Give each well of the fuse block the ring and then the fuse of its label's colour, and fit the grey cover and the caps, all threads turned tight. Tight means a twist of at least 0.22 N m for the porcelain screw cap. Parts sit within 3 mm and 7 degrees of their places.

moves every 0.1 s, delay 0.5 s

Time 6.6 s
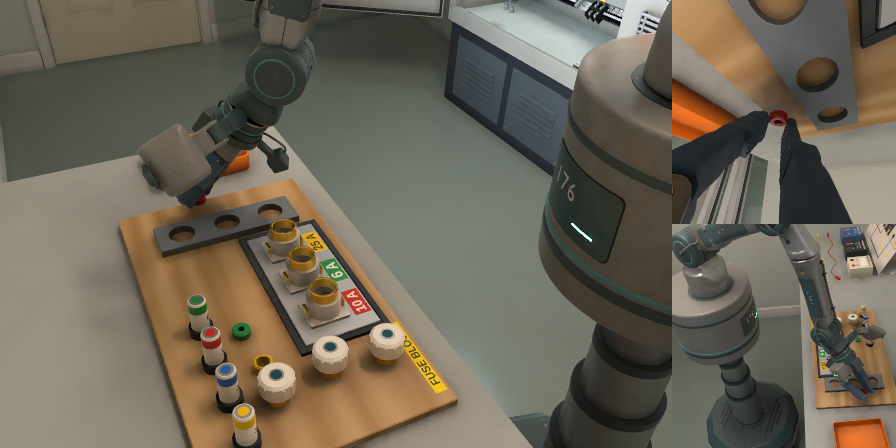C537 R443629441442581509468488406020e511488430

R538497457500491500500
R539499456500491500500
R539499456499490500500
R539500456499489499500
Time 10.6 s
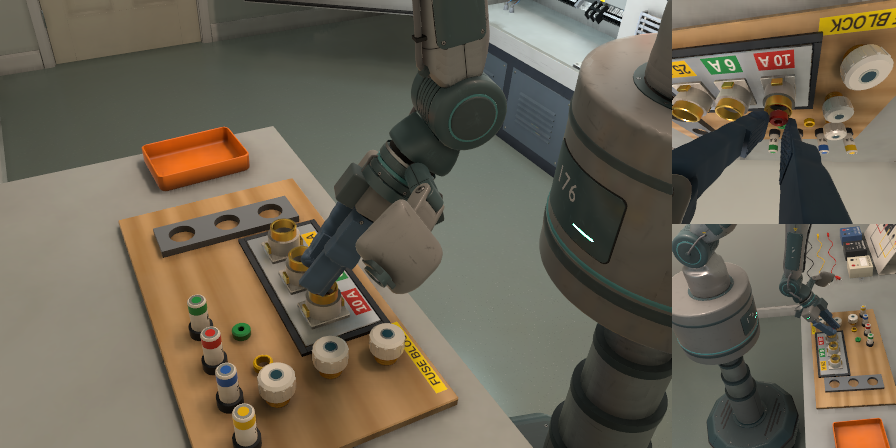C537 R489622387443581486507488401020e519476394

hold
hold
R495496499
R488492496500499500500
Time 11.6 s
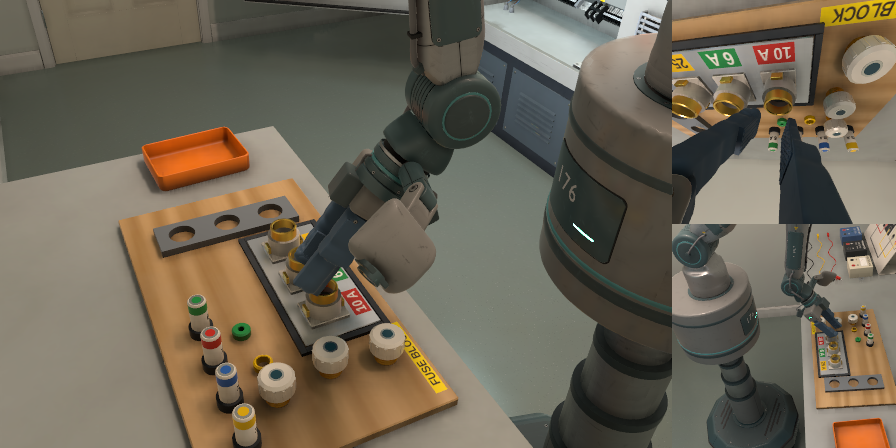C537 R486621386443581485508488401030e520474394

R492515497
R498513500
R501510500
R501506500
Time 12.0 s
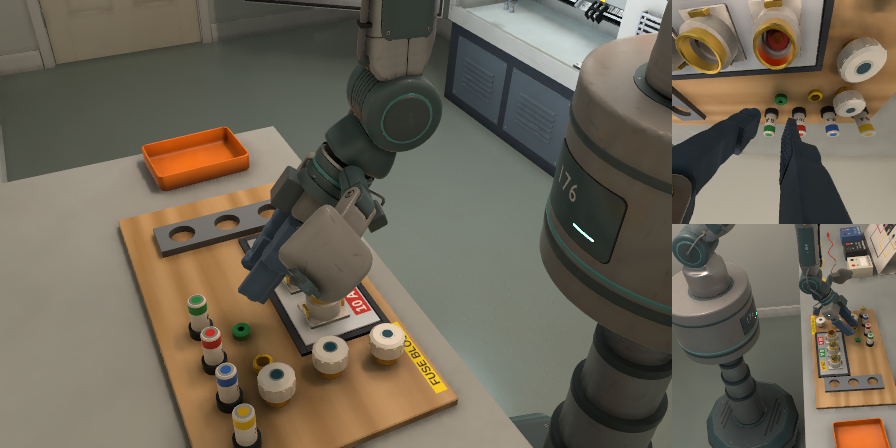C537 R471620380443581485509488401030e520474393

R501503501
R501501501
hold
hold
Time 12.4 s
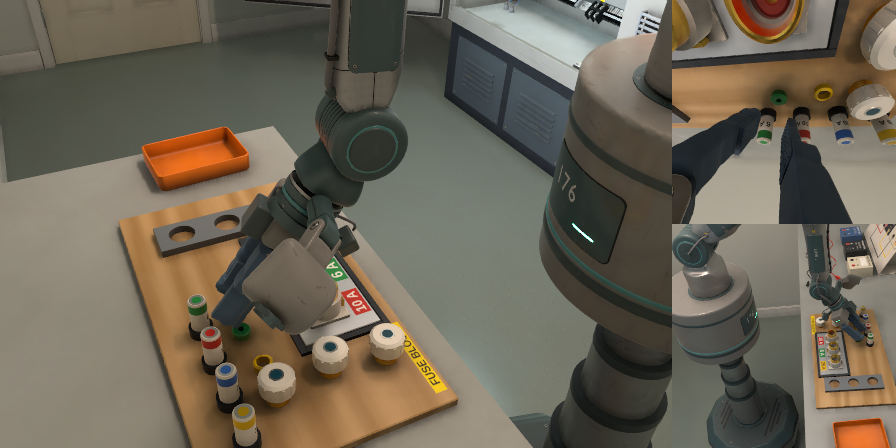C537 R465627378444581485509488401030e516481392

hold
hold
hold
hold
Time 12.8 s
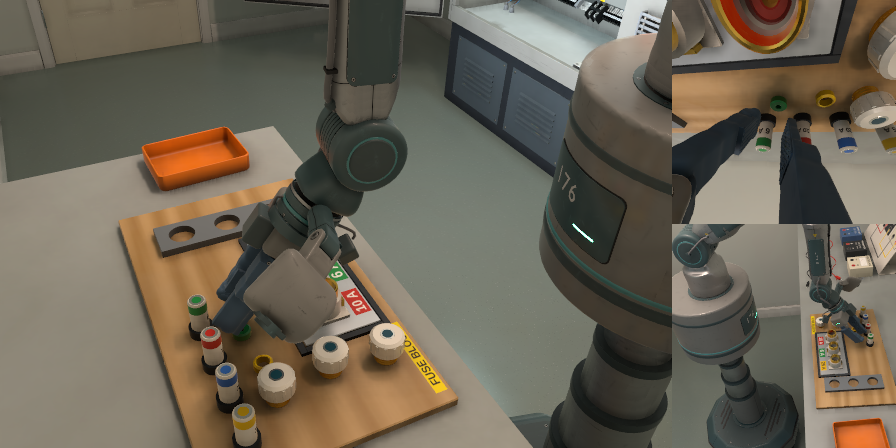C537 R465629378443581485509488401030e515483392

R501502500
R501505500
R501508501
R501509501
R500508501
R500506501
R501503501
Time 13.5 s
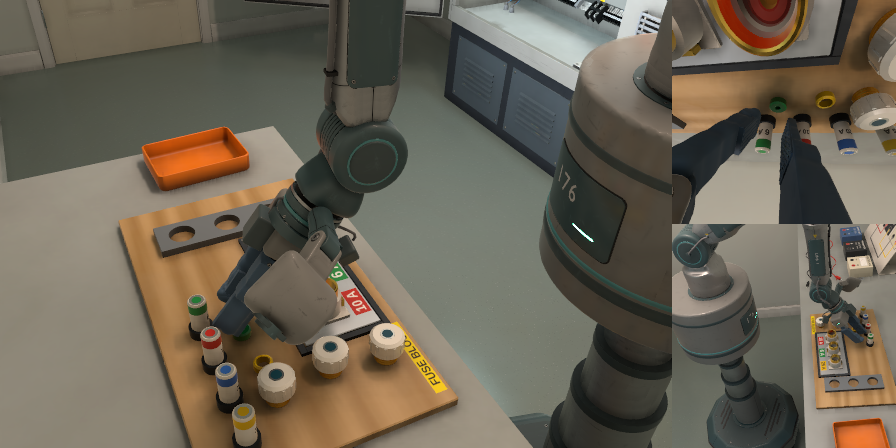C537 R465630378443581485509488401030e515484391

R501501501
R501500500
hold
hold
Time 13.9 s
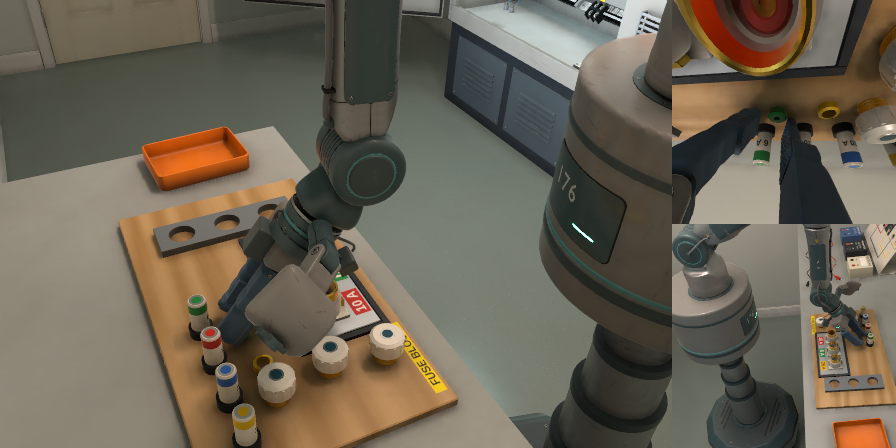C537 R465634378443581485509488401030e513488391

R501500500500500500490
R501500500500500500490
R501500500500500500490
R501500500500500500489
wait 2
R501500500500500500495
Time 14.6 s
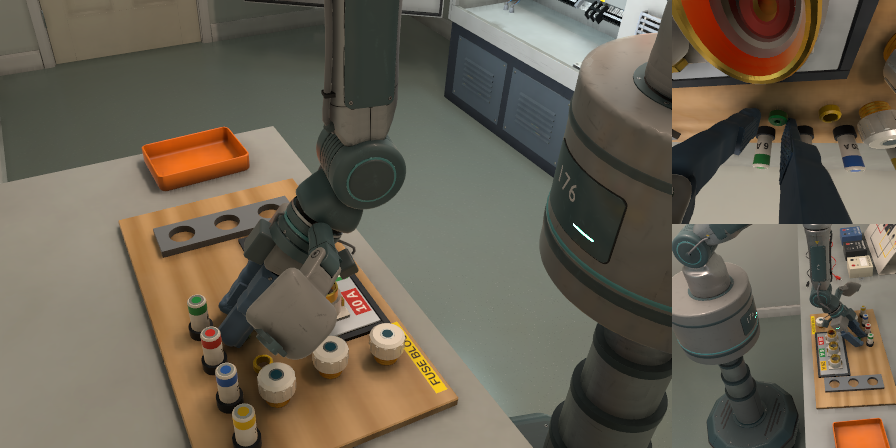C537 R465635379443581485509488401030e513488391

hold
hold
hold
R501494501
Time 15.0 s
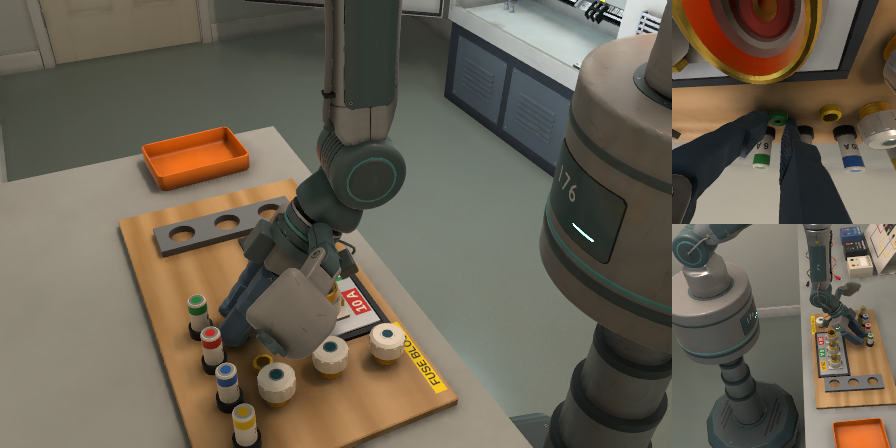C537 R465635379443581485509488401021e513488391

R502487502
R506477508500501500500
R512470517500503500500
R520467529500505500500
R527469537500507500500
R529477541500508500500
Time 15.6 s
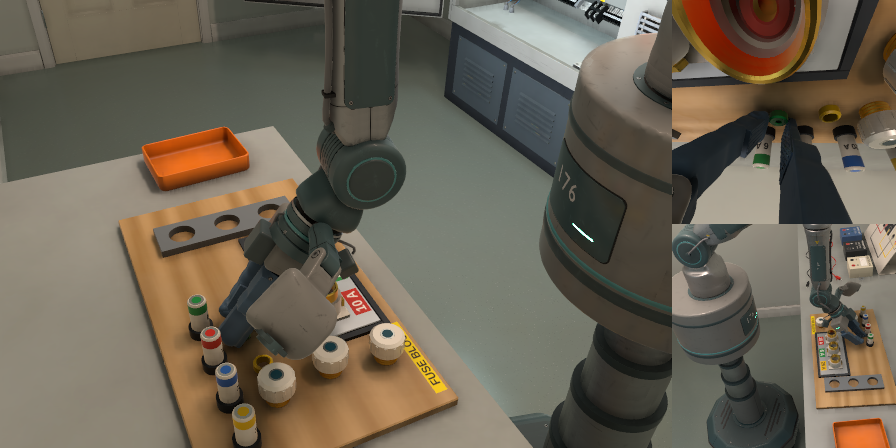C537 R465634379443581485509488401020e513488391

R527486538500507500500
R520495529500506500500
R513501519500504500500
R506505509501502500500
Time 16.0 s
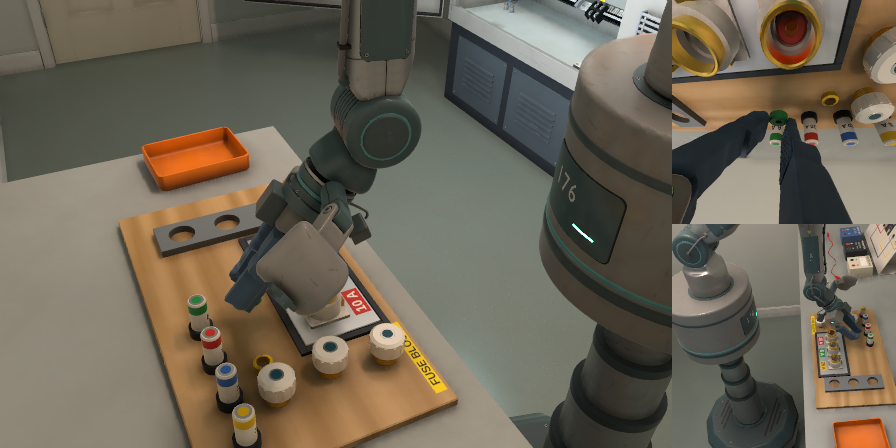C537 R471622387443581487504488401020e519474398

R503505503
R501504500
R501502500
R501501500
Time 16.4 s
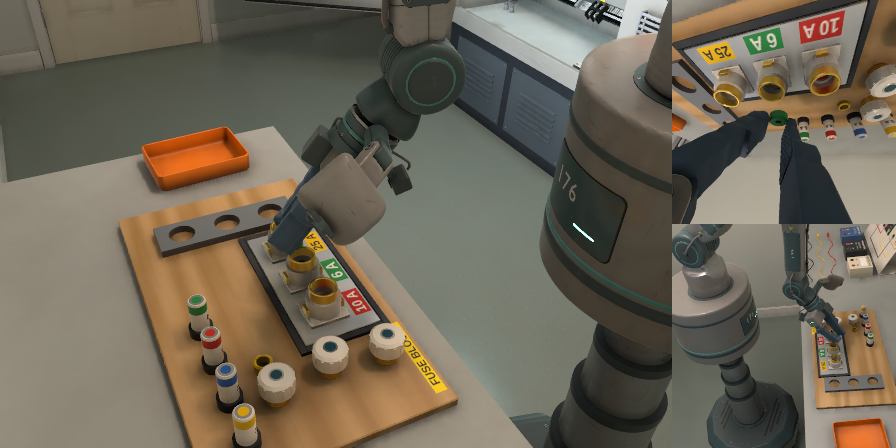C537 R480617400442581492496487401020e521470405

R501500500
hold
hold
hold
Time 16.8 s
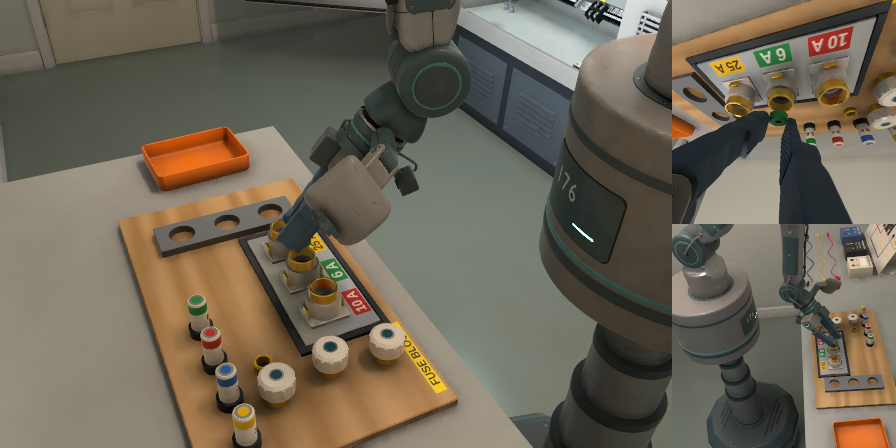C537 R482619402442581493494488401020e519472406

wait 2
R501501499
R501503498
R501505498
R501504499
R501503500
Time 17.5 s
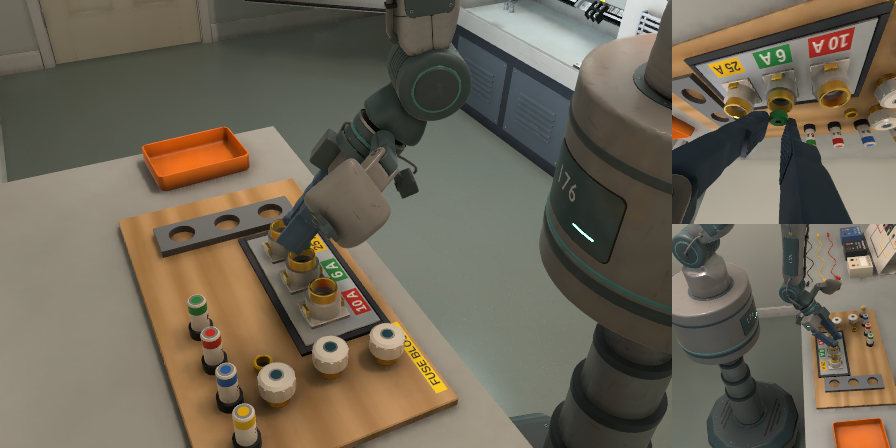C537 R482620402442581493494488401020e519473406

hold
hold
hold
R501499500500500500510
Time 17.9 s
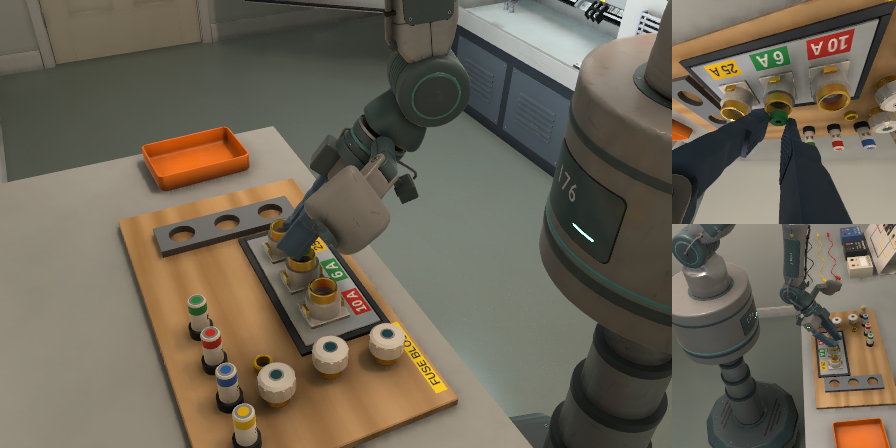C537 R482622402442581493494488401020e518474406

hold
hold
hold
hold
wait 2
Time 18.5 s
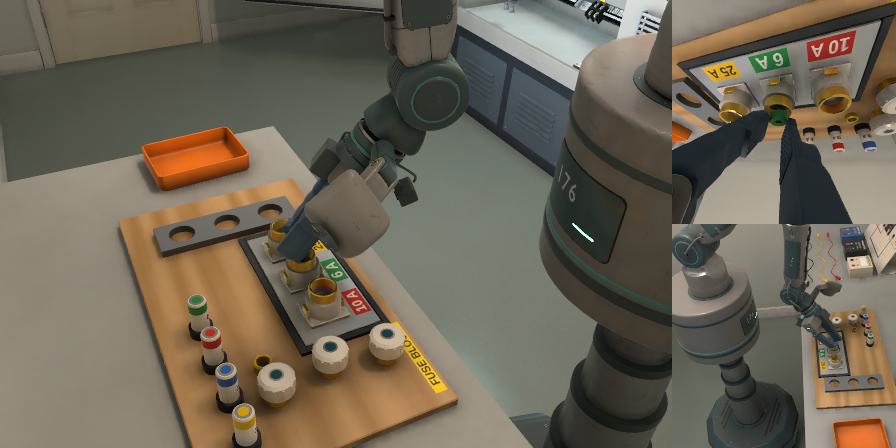C537 R482622402442581493494488401020e517476405

hold
R500495494500499499500
R498490487500498498500
R494485474499496496500
R492485463499494494497
R489490452500493492500
R488497447500493490500
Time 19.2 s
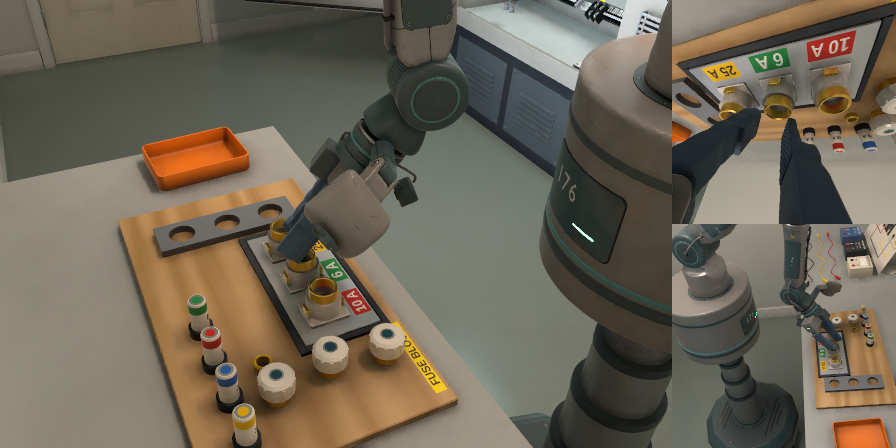C537 R482622402442581493494488401030e517476405

R488506449500493491500
R490513456500494492500
R494518469500496494500
R496519481500497497500
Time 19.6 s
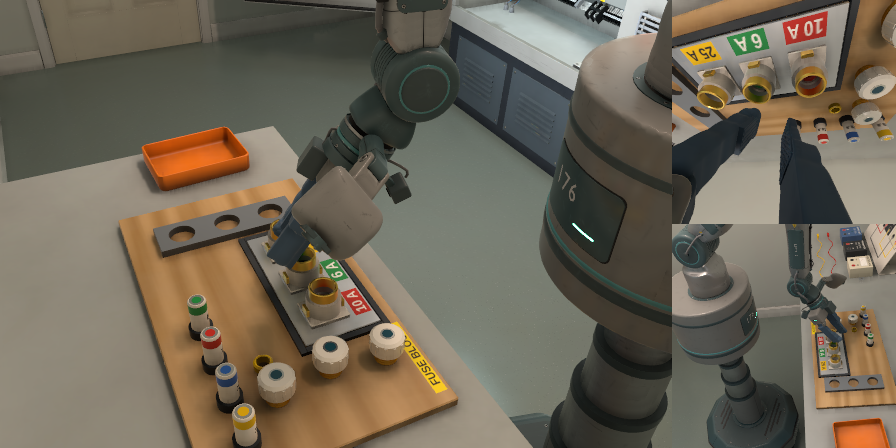C537 R479618392446584490499487401030e522469400

R499517492
R501515498
R501510500500500500500
R501508501
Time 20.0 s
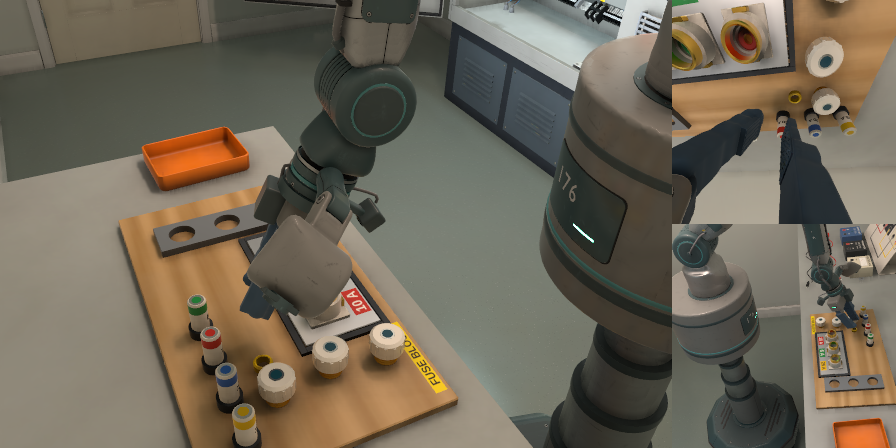C537 R474620372459590486506488401027e525470388

R501503501
R501501501
hold
hold
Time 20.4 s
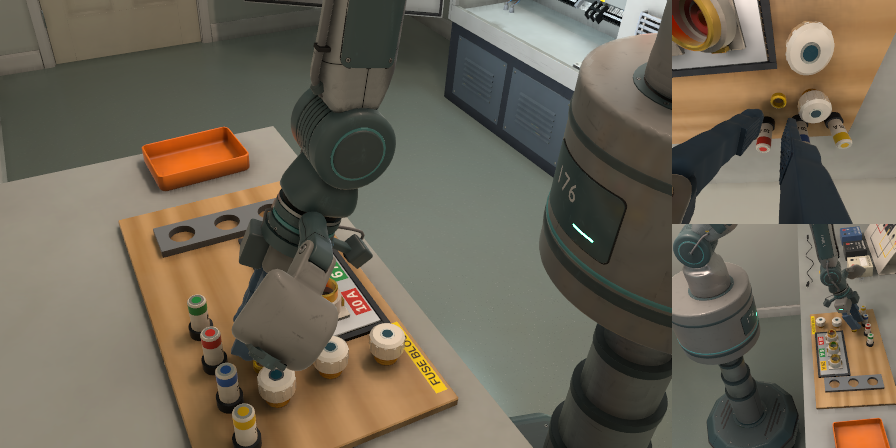C537 R472628366462591486508488401027e521477384

R501499501
hold
hold
R501502500
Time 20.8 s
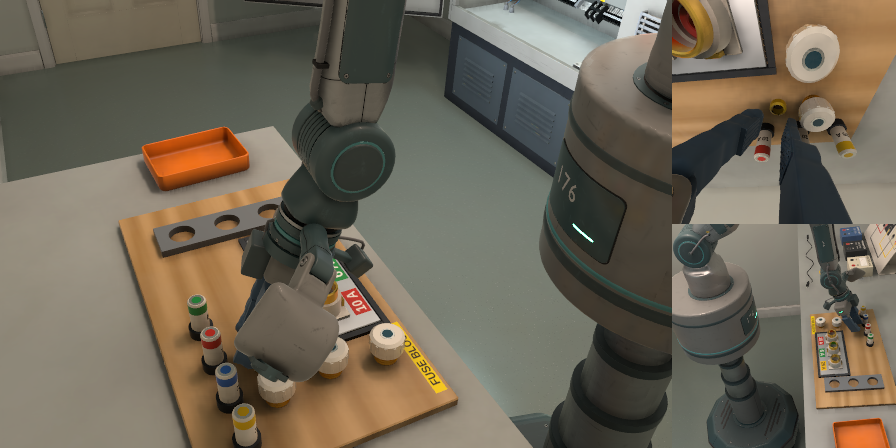C537 R473630366462591486508488401027e520479384

R501505500
R501507500
R500508501
R501508501
R501506501
R501503501
R501501501
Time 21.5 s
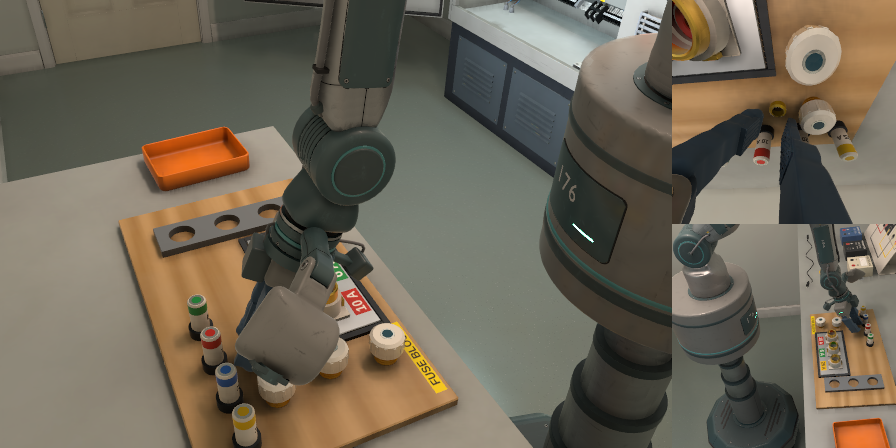C537 R473631366462591486508488401027e519480383

hold
hold
R501500501500500500490
hold
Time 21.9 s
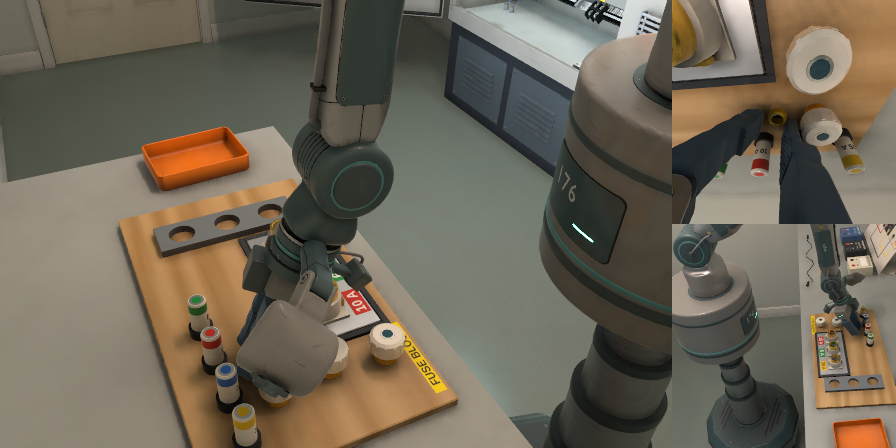C537 R473635366462591486508488401027e518483383

hold
hold
hold
R501500501500500500495
hold
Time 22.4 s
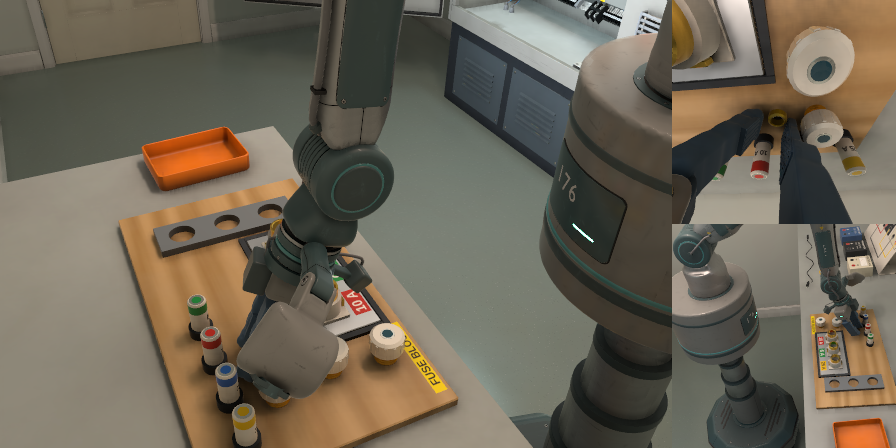C537 R473635366462591486508488401026e518484383

hold
R501495506500501500500
R501489512500502500500
R501479523500505500500
R502473534500507500500
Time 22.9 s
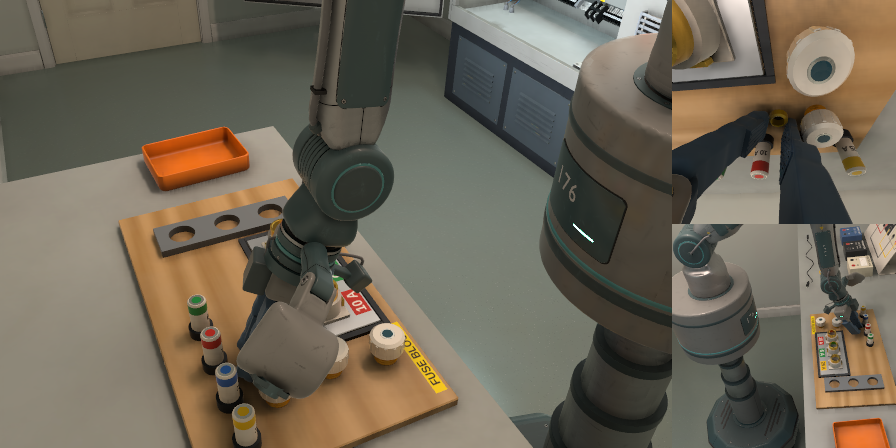C537 R473635366462591486508488401020e518484383

R502470544500509500500
R502471551500510500500
R502475554500511500500
R502481554501512500500
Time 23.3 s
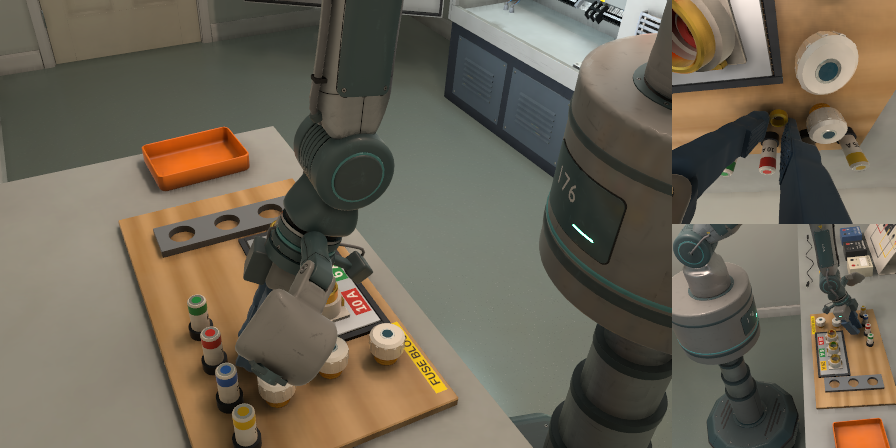C537 R473633369462591486506488401020e518482385

R502490553501512500500
R502496551501511500500
R501499544501510500500
R502500535501508500500
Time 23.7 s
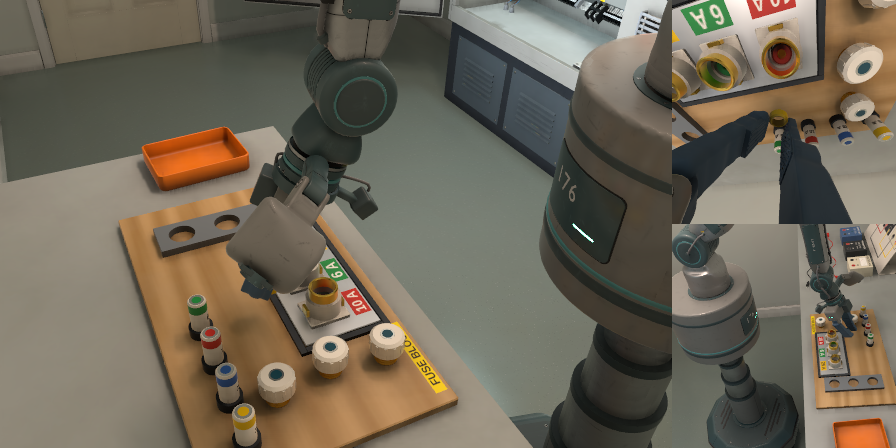C537 R473621388460591491493487401020e522471396

R502502522501506500500
R502503512
R501504504
R501504501
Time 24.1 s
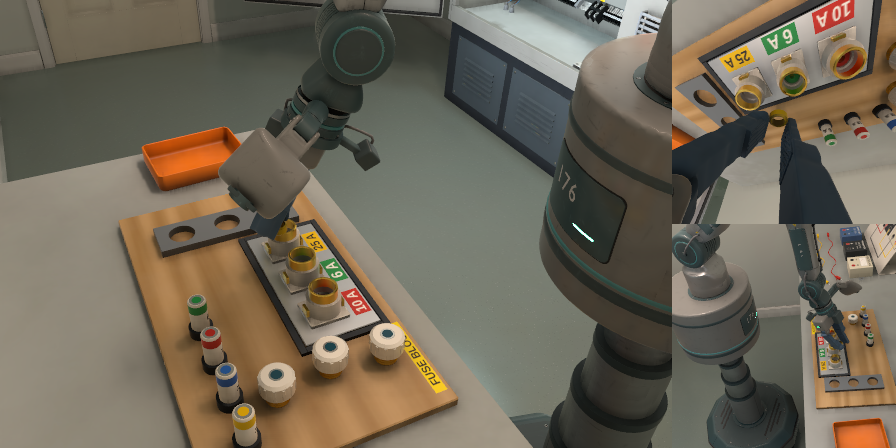C537 R474618409459591497478487403020e523467410

R501503500
R501502500
hold
hold
